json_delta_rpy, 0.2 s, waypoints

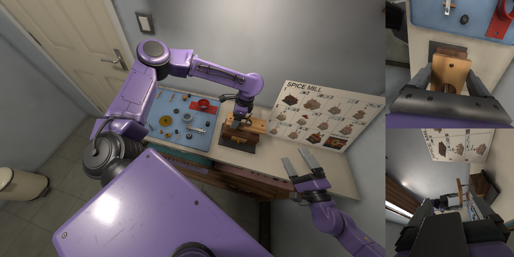R 490 -147 179, 67 74 0, 0 0 -100, 94. L 525 126 146, 0 0 -100, 92 39 0, 79. Base. Head 40 58. Camera 103 44 661, 41 34 -85, 64 -77 0

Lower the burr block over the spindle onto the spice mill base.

{"right": {"position": {"x": 0.0, "y": 0.3, "z": -0.1}}, "left": {"position": {"x": 0.1, "y": -0.1, "z": -20.1}, "rotation": {"roll": -0.1, "pitch": -0.1, "yaw": 0.0}, "grip": 0.74}}
